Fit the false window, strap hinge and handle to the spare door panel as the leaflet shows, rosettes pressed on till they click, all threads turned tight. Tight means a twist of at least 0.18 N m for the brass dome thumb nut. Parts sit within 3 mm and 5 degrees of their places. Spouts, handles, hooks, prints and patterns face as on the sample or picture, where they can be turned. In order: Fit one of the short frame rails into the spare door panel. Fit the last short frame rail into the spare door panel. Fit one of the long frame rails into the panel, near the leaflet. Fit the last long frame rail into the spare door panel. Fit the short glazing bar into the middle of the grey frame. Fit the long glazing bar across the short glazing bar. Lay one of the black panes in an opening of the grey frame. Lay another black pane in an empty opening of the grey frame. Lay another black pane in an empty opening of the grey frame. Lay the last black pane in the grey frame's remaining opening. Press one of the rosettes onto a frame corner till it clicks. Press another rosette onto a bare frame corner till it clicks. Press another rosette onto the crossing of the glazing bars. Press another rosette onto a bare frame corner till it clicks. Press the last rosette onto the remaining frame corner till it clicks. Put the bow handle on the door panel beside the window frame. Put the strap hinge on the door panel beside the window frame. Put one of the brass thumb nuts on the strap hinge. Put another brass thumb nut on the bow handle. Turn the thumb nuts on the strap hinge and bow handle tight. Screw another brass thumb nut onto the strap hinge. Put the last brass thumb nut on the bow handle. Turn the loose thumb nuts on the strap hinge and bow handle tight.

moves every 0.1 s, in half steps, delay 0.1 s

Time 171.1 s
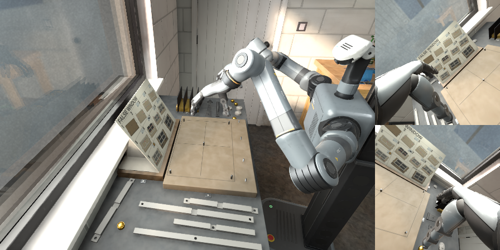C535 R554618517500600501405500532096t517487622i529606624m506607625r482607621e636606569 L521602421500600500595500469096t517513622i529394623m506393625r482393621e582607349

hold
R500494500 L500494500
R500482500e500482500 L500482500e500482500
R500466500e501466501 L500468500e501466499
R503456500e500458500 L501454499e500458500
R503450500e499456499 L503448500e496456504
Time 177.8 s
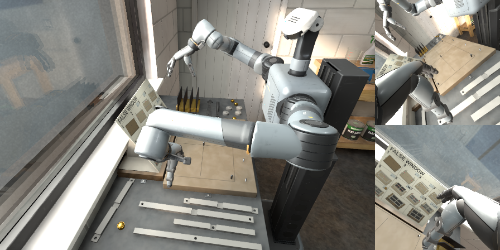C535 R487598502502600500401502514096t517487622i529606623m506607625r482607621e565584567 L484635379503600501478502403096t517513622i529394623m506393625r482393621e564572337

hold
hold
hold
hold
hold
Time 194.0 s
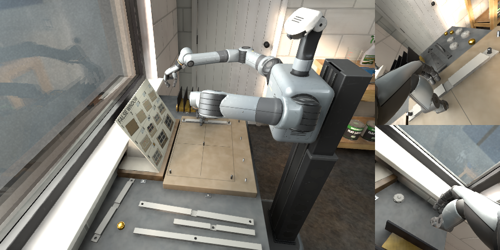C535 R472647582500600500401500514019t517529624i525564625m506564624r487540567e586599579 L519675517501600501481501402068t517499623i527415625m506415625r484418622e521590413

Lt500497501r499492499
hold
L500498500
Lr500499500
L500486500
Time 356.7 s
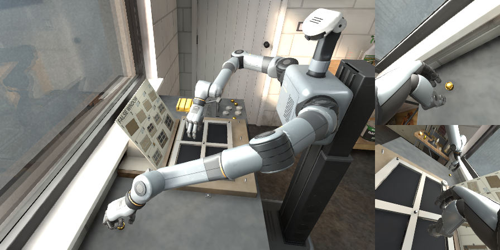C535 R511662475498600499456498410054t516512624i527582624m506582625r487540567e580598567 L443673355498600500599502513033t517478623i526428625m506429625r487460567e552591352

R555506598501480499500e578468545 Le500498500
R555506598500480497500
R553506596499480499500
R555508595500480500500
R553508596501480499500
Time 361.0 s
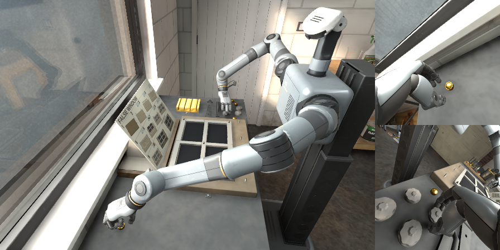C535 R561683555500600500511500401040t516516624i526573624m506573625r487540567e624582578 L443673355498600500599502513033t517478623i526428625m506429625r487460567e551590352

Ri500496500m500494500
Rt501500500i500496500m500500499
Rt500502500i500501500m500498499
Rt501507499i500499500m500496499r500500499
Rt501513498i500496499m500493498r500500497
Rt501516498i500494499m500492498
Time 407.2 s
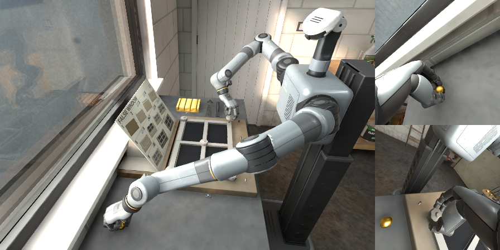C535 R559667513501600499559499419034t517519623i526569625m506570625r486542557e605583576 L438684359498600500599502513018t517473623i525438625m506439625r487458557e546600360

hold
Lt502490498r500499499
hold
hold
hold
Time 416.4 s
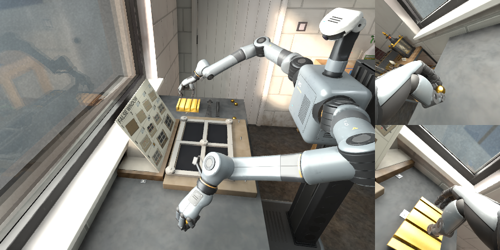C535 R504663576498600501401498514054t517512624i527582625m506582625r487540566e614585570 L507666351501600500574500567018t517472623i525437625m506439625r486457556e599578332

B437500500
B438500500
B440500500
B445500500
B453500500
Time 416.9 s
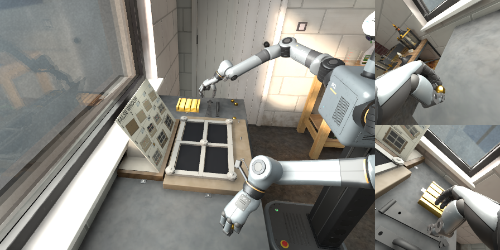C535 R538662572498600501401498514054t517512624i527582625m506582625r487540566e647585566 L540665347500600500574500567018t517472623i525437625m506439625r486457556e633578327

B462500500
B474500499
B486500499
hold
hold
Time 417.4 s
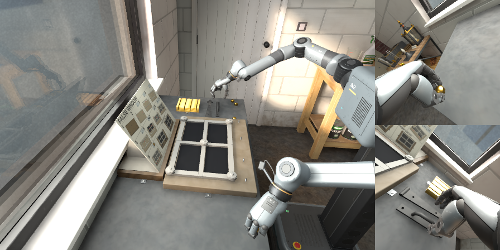C535 R550662570498600501401498514054t517512624i527582625m506582625r487540566e660585564 L553665345500600500574500567018t517472623i525437625m506439625r486457556e645578326

hold
hold
hold
R503506497t500503500i500497500m500497500
R501518496t500508500i499492500m500491500
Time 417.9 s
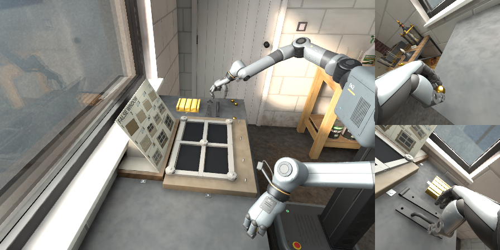C535 R550663570498600501401498514053t517512624i527582625m506582625r487540566e659585564 L552665345500600500574500567018t517472623i525437625m506439625r486457556e645578326

R500524494t500512500i499488500m500488500
R500522494499498501500t500511500i499488500m500488500
R503512497t500505500i499494500m500494500
Rt500502500i500496500m500497500
Rt500499500i500499500
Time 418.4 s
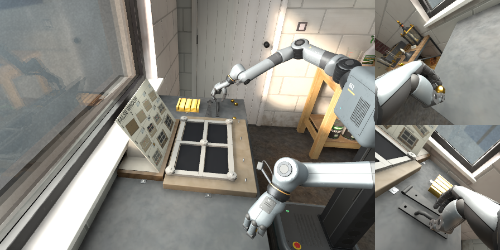C535 R550668569498600500401498513029t517524624i525569625m506568625r487540566e659587564 L552666346500600500574500567018t517472623i525437625m506439625r486457556e645578326

Rt500505499i500496499m500496499
Rt500502500i500499500m500499500
Rt500504499i500498499m500498499
Rt500500501i500501500m500501500
Ri500501500m500501500 Lm500503498
R500500503
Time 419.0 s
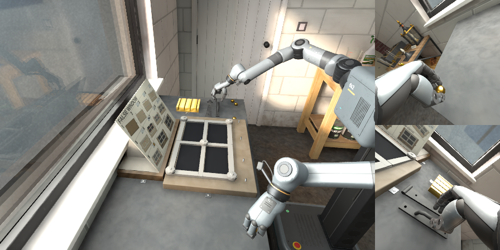C535 R550668569498600500401498513023t517527623i525566624m506566624r487540566e659587564 L552666345500600500574500567018t517472623i525437625m506439625r486457556e645578326

hold
R500500500
hold
hold
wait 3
R499512499
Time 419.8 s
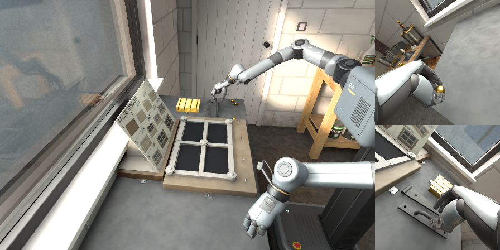C535 R550668569498600500401498513025t517526624i525567624m506567625r487540566e659587564 L552666345500600500574500567018t517473623i525437625m506439624r486457556e645578326

R497526500501502499500
R497534500
R499534499
R501526499
R501514501
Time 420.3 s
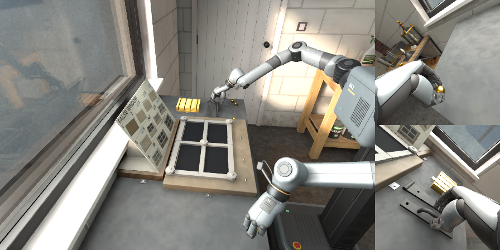C535 R549675569499600501401498514025t517526624i525567624m506567625r487540566e656591563 L552666346500600500574500567018t517473623i525437625m506439624r486457556e645578326

R501506501
hold
hold
Rt500507499i500496500m500495500
R500500500
Ri500496500m500495500
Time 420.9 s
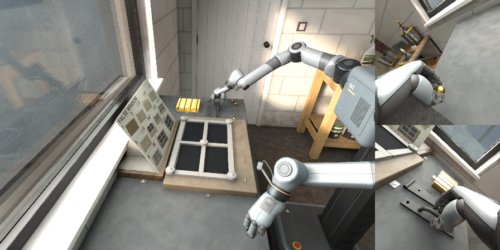C535 R550676569498600501401498514017t517531624i525564624m506564625r487540566e656591563 L552666345500600500574500567018t517473623i525437625m506439624r486457556e645578326

Rt500504500i500496500m500495500
Rt500503500i500496500m500495500
Rt500503500i500496500m500495500
Rt500499500i500495500m500500499
Ri500495500m500501499
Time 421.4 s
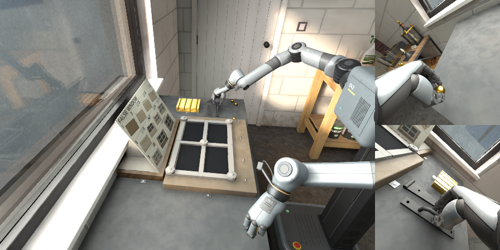C535 R549676569498600501401498514009t517533624i525559625m506559625r487540566e656591563 L552666345500600500574500567018t517473623i525437625m506439624r486457556e645578326

Rt500503499i500500499m500498499
Rt501510498i500499499m500495499r500500499
Rt501515496i500497498m500493498r500500497
Ri500494498m500493497
Rr500500497 Lt500490498m500502500
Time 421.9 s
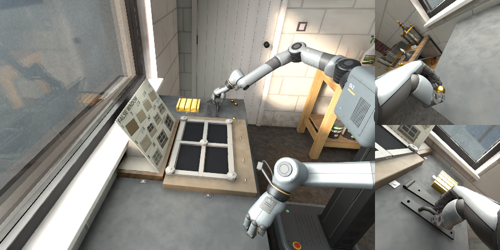C535 R549676569498600501401498514007t517535623i525559624m506558624r487541564e656591563 L552666346500600500574500567018t517473623i525437625m506439624r486457556e645578326

Rm500493497r500500497
hold
Rr500500497
hold
R500488500r500501497
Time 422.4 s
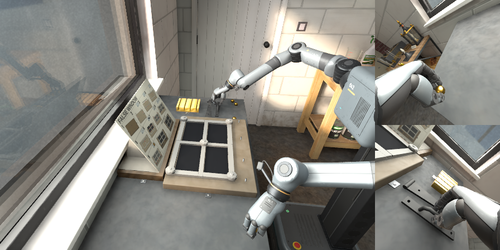C535 R549676569498600501401498514007t517535623i525559624m506558624r487541560e656591563 L552666346500600500574500567018t516472624i525437625m506438625r486457556e645578326

R500464500
R504448490
R511442470r500501498
R518448447e524468506
R524454425
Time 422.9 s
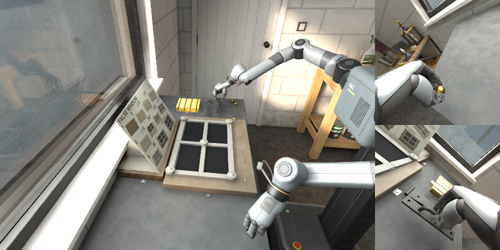C535 R551664563498600501401498514007t517535623i525559624m506558624r487542557e661585565 L552666346500600500574500567018t516472624i525437625m506438625r486457556e645578326

R529462411
R530470406 Lt502491498
R529480405
R529492402
R530500403
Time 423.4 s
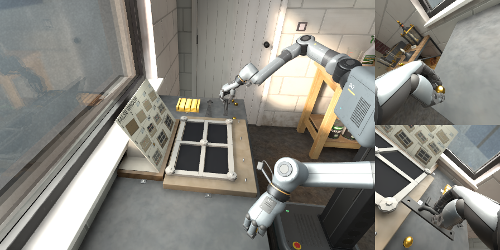C535 R559657537498600501401498514007t517535623i525559624m506558624r486542556e665582566 L552666345500600500574500567018t516472624i525437625m506439625r486457556e645578326

R531502402e490496496
R531500402
R530498403
R531502402
R532506405
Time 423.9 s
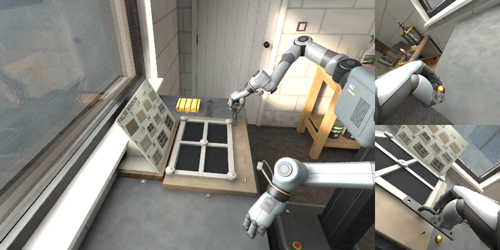C535 R568657510498600501401498514007t517535623i525559624m506558624r486542556e659584564 L552666345500600500574500567018t517472624i525437625m506439625r486457556e645578326

R525512421
R517520445
R510520471
R505510488499498501500
hold
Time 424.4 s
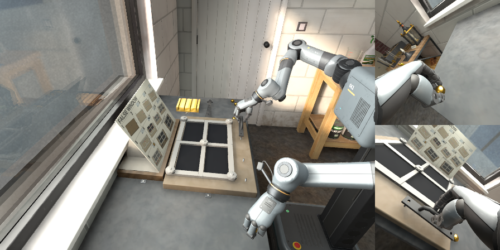C535 R572661496497600501401497514007t517535623i525559624m506558624r486542556e653587561 L552666345500600500574500567018t517472624i525437625m506439625r486457556e645578326

hold
hold
hold
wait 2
R497506500501494499500
R496512499503490497500e494498497
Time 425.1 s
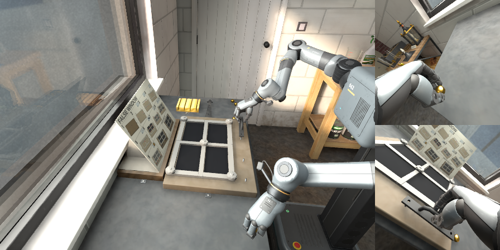C535 R572661497497600501401497513007t517535623i525559624m506558624r486542556e653588561 L552666346500600500574500567018t517472624i525437625m506439625r486457556e645578326

R496514499e493498496
R497510500
R500512500
R503516500
R503518500 Lt503491498m500503498
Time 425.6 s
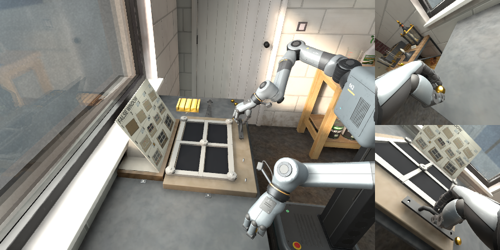C535 R571665496498600502400498509007t517535623i525559624m506558624r486542556e651589560 L552666345500600500574500567018t517472624i525437625m506439625r486457556e645578326

R500516500
R500510500
hold
hold
Rt501506498i500497499m500496498
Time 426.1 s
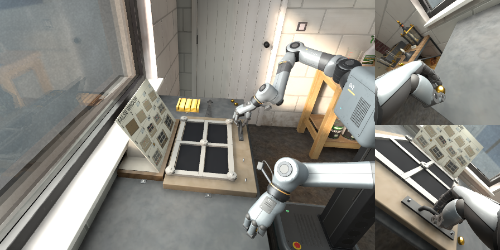C535 R571668496498600502400498509007t517535623i525559624m506558624r486542556e651590560 L552666345500600500574500567018t518473624i525437625m506439624r486457556e645578326

Rt500499500i500499500m500499500 Lt500490498m500501500
Ri500501500m500501500
Rt500499500i500502500m500502500
Rt500498500i500503500m500503500
Rt500497500i500503500m500503500
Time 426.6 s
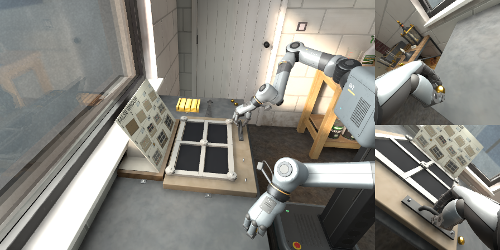C535 R571668496499600502400498509010t517533624i525560624m506560624r486542556e651590560 L552666345500600500574500567018t517472624i525437625m506439625r486457556e645578326

R500498500t500493500i501507500m500507500r500499504
Ri500505500r500499505
Rr500500506
Ri500501500m500502500r500499506
Rr500499505
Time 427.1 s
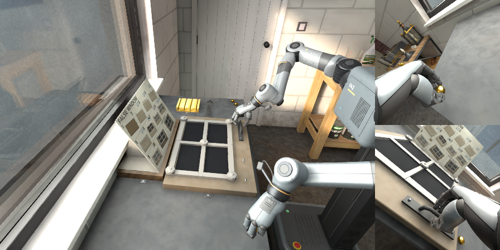C535 R571668496498600502400498509024t517527623i525567624m506567624r487542562e651590560 L552666345500600500574500567018t517472624i525437625m506439625r486457556e645578326

R500498500
R500490500r500500502
R500476500r500500501
R500468500
R500466500
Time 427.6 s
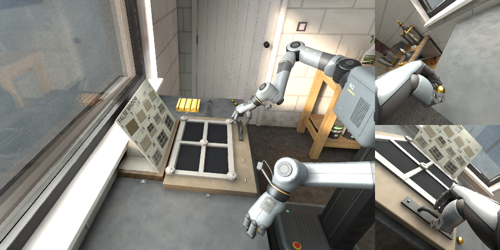C535 R571665496498600502400498509025t517526623i525567624m506567624r487540567e652588561 L552666345500600500574500567018t517472624i525437625m506439625r486457556e645578326

R494470516
R480478541
R464490564e520488510
R456502582500502500500e517490508
R454510588e512498505
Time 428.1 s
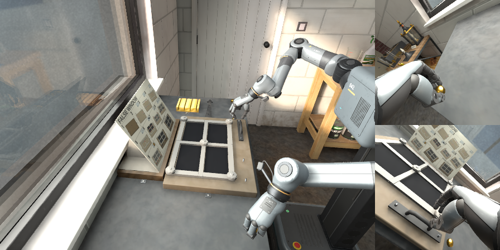C535 R566659507499600502400498509025t517526623i525567624m506567624r487540567e656584562 L552665345500600500574500567018t517472624i525437625m506439625r486457556e645578326

R452512589499502501500e507504504
R452516589e501504501
R454518590e496508499
R452520589501502501500e490510496
R452520586e483510492
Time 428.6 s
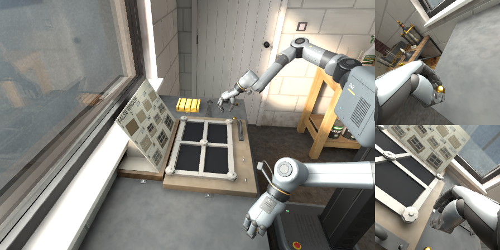C535 R553663532499600501401498511025t517526623i525567624m506568624r487540567e656586562 L552666345500600500574500567018t517472624i525437625m506439625r486457556e645578326

R454522588499504501500e477512490
R454524588
R455526586
R456528582501502501500
R461530570
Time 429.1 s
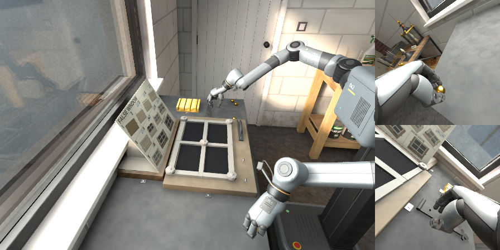C535 R540670556498600500401498513025t517526623i525567624m506568624r487540567e648591558 L552666346500600500574500567018t517472624i525437625m506439625r486457556e645578326

R473532548
R487524526
R496510510
hold
hold
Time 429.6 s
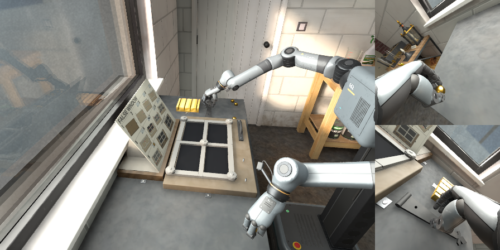C535 R535676565498600501401498513025t517526623i525567624m506568624r487540567e643596555 L552666345500600500574500567018t517472624i525437625m506439625r486457556e645578326

hold
Rt500494500i501506500m500506500
Rt500491500i501509500m500509500
hold
Rm500504500
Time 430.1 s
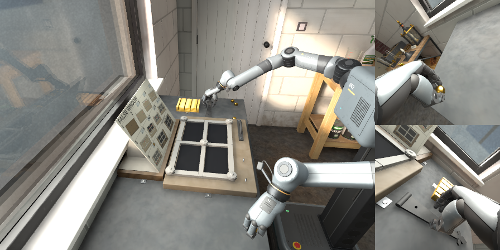C535 R535676565498600501401498513037t517520624i526574624m506574624r487540567e643596555 L552666345500600500574500567018t517472624i525437625m506439625r486457556e645578326

hold
hold
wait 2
R499514499500502500500
R497528500
R497532500
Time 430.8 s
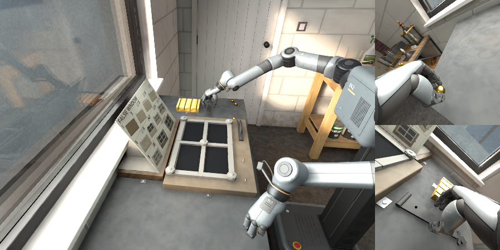C535 R535678565498600501401498514042t517518623i526576624m506576624r487540567e642597555 L552666345500600500574500567018t517472624i525437625m506439625r486457556e645578326

R499524501
R500518500
R501512501499500501500
hold
R500504500
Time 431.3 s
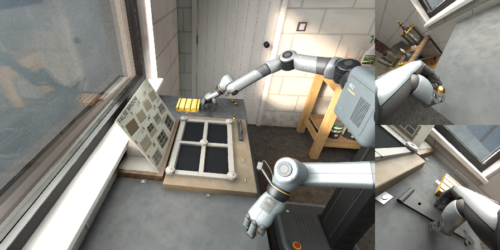C535 R534683565498600501401498514042t517518623i526576624m506576624r487540567e641600554 L552666345500600500574500567018t517472624i525437625m506439625r486457556e645578326

R500504500
hold
Rt500504500i500498500m500497500
Rt500506500i500496500m500495500
hold
Ri500496500m500495500
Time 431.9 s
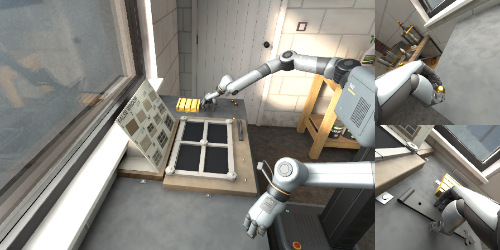C535 R535683565498600500401498514037t516520624i526573624m506573624r487540567e641600554 L552666345500600500574500567018t517472624i525437625m506439625r486457556e645578326

Rt500505500i500496500m500495500
Ri500496500m500495500
Rt500505500i500496500m500495500
Rt501502500i500496500m500495500
Rt501501500i500496500m500501500
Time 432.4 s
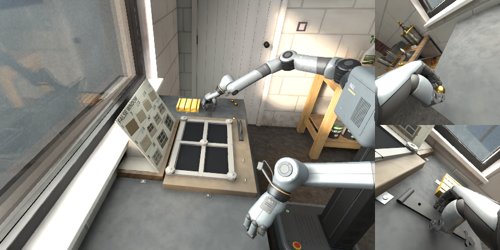C535 R534683565498600500401498514029t516522624i525568625m506566625r487540567e641600554 L552666345500600500574500567018t517472624i525437625m506439625r486457556e645578326

Rt501506499i500499500m500498499
Rt501512498i500498499m500496498r500500497
Rt501516497i500496499m500493498
Ri500495499m500494498r500500497
Rt501515497i499493499m500493498r500500497
Rr500500497
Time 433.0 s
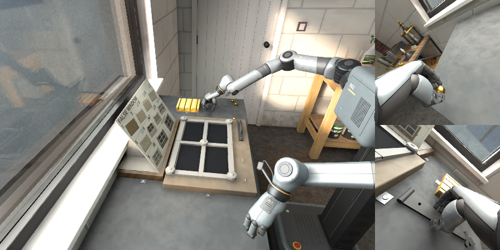C535 R534683565498600500401498514027t516524624i525568625m506566625r487540563e641600554 L552666345500600500574500567018t517472624i525437625m506439625r486457556e645578326

Rr500500497
Rr500500497
R500502500
R501482501r500501497e503480503
R501460499
